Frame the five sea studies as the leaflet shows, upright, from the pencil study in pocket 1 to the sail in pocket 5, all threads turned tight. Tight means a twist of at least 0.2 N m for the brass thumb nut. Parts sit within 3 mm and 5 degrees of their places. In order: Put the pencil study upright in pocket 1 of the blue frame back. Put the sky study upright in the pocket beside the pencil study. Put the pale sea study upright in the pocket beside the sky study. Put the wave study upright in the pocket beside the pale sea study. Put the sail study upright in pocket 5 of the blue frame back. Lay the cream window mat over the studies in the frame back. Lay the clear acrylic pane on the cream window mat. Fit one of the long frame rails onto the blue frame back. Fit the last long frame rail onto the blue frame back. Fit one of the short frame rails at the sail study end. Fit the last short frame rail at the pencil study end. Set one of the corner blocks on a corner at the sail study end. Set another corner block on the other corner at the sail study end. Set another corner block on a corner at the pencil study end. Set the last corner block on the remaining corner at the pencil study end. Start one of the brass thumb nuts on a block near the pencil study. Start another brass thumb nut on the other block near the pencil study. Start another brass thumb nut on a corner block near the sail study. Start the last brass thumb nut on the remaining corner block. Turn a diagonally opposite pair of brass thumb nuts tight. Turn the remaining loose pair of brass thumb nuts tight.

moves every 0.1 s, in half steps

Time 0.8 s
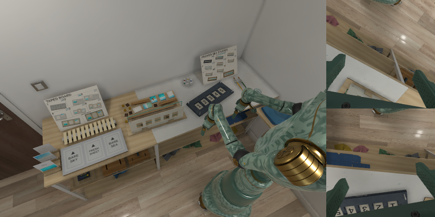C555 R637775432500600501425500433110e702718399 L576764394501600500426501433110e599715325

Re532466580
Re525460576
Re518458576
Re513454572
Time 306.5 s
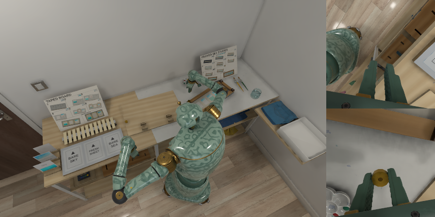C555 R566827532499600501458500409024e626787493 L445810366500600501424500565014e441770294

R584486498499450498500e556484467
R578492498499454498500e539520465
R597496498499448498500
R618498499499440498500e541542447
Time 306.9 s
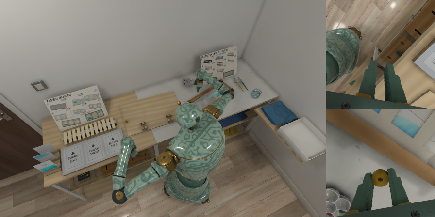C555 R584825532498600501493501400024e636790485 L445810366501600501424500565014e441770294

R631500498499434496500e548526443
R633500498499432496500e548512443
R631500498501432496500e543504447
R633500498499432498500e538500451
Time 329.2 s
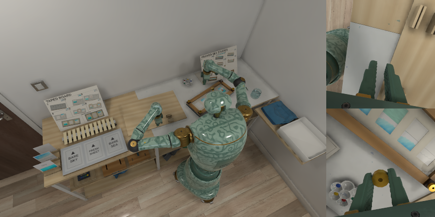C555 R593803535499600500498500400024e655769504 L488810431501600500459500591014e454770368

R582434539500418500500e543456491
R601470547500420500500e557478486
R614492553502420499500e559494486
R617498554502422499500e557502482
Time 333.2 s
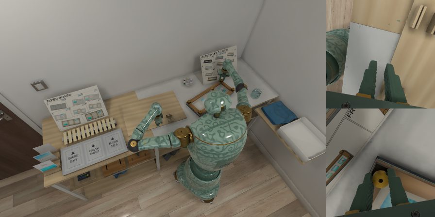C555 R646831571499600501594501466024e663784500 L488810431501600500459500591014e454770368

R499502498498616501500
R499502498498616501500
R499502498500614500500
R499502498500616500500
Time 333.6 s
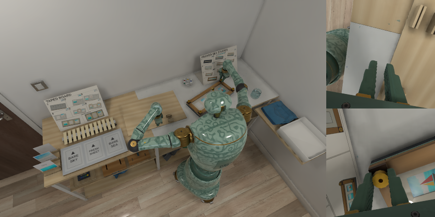C555 R646831570500600501538501408024e664783500 L488810431501600500459500591014e454770368

R499502498498616501500e504492501
R499502498498616501500
R499502498500616500500
R499502498500616500500
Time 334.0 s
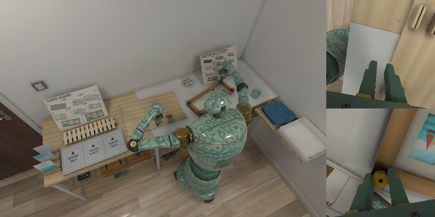C555 R646831570500600501457501410024e665782500 L488810431501600500459500591014e454770368

R498502501498616501500
R498502501498616501500
R498502501501614502500
R498502501501614502500
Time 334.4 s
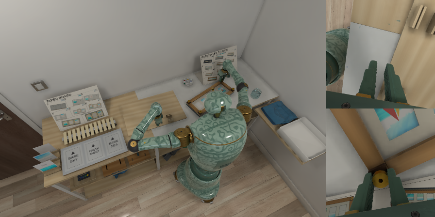C555 R646831570500600500408500461024e665782500 L488810431501600500459500591014e454770368

R500502500500616500500
R498500501500616500500
R498500501501616502500
R500500500501614502500e505490502
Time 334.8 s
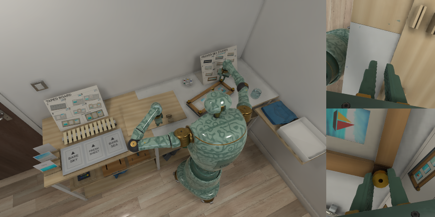C555 R646831570500600500414500552024e665781500 L488810431501600500459500591014e454770368

R500500500500614500500
R501500502500614500500
R501500502501616502500
R501500502500614500500
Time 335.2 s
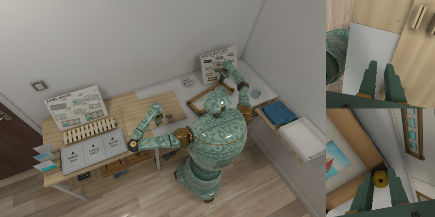C555 R646831570500600500480500598024e665779500 L488810431501600500459500591014e454770368

R500500500500608500500
R500500500500570500500
R500500500500526500500
hold
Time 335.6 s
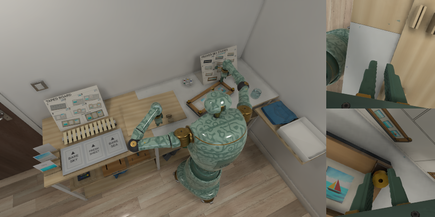C555 R646831570500600500521500598024e666779501 L488810431501600500459500591014e454770368

hold
R500496500
R500492500
hold
hold
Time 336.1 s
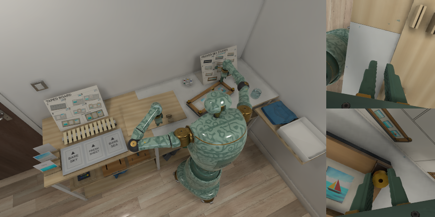C555 R646831570500600500521500598024e666779500 L488810431501600500459500591014e454770368

R500494500500500500513
R500496500
hold
hold
hold
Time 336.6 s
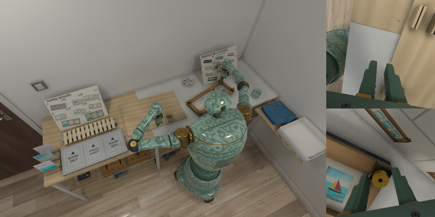C555 R645831571500600500521500598037e665778501 L488810431501600500459500591014e454770368

R502500499500452500500 L521502516500490500524
R502500499500406500500 L542506536500476500500
R500502500500384500500 L570510554500464500500
R500500500501384502500 L592512561502456499500
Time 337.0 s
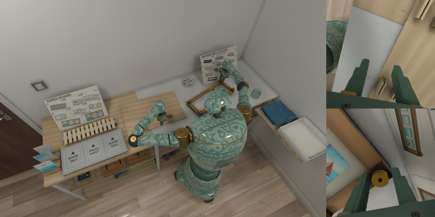C555 R646831571500600500468500595037e665779501 L496812437501600500446501584038e453773381

R502498499501384502500 L609514555503450501500
R501498497500384500500e502500499 L616514546502448499500
R499500498502384499500 L620512540502448499500
R500498500502384499500 L621512538501446497500
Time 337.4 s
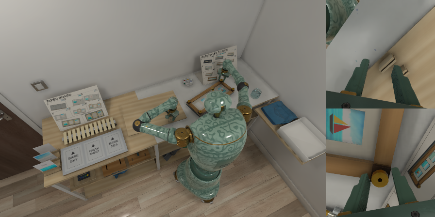C555 R645831570499600500408499539037e666780500 L520815448499600500419500559038e459773411

R502498499500382500500 L622514540501446497500e570488626
R501500497500384500500 L620514545501448497500e582492617
R499500498500384500500 L617514550501448497500e591490608
R500500500500384500500 L617514554501448497500e595490596
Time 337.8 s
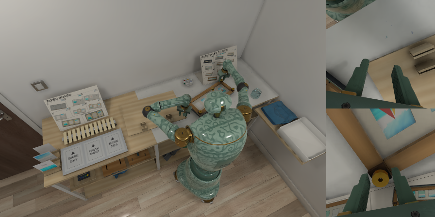C555 R646831570499600500410499457037e665781500 L545818457499600499403499524038e476770436

R500498500500384500500 L616514557501448497500e601490583
R501498497502384499500 L614514553503448497500e603492570
R499498498502382499500 L615514549503450497500e608492559
R502500499500384500500 L609514544501454497500e601496547
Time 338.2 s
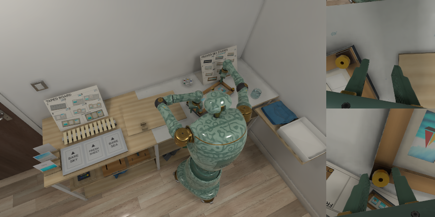C555 R646831570499600500473500404037e665782500 L569821468499600499401499487038e498767452

R500498500500384500500 L582516535501464497500e581504531
R499498498502386499500 L552518522503476497500
R497496499502384499500 L525512510503488497500
R499498498502384499500
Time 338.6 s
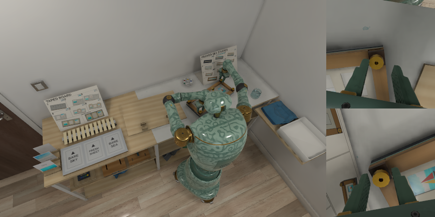C555 R646831571499600500554501416037e664783500 L581825473499600500405499468038e511768456

R499500498500384500500
R502500499500382500500
R500498500500382500500
R499498498502384499500
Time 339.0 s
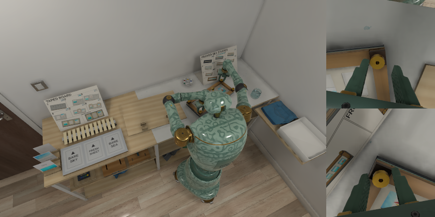C555 R646831571499600500599501484037e663784500 L581825473500600500405500468038e511768456

R499498498502384499500
R502498499500390500500
R500500500500428500500
L500500500
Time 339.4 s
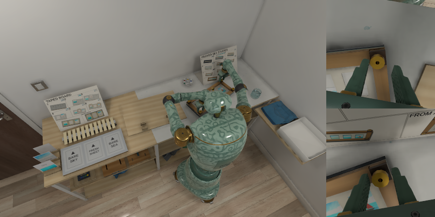C555 R646831571500600500586500551037e662785500 L581825473500600500405500468038e510768456

hold
hold
R499498498500500500500 L504510499500498500500
R499496498 L508520499498496501500
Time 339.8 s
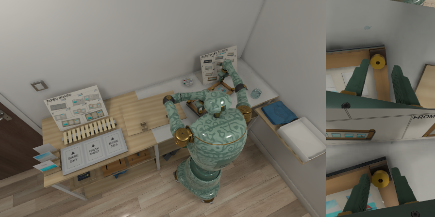C555 R646831571500600500584500555037e662785500 L582826473500600500405500468038e511769456

L508522499
L504518501
L500518500
L500516500
